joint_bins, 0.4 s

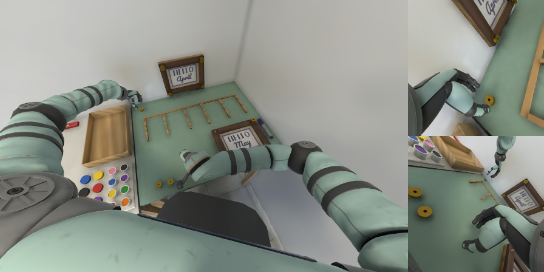R joints 63 11 -87 108 47 -89 97, 293 137 63, 0 0 -100, 72 69 0, 40, tips 12 13 105, 18 65 105, 3 66 105. L joints 52 65 -67 52 102 -34 7, 585 516 60, 0 0 -100, -100 -6 0, 42, tips 13 -12 104, 18 -67 106, 3 -67 105. Torso joints 300. Base. Head 12 53. Camera 100 18 615, 52 12 -84, 21 -98 -1

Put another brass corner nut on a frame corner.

136 93 113 111 126 151 100 126 128 128 128 128 128 128 128 128 128 128 128 128 128 128 128 129 135 128 128 128 128 128 128 128 128 128 128 128 128 128 128 128
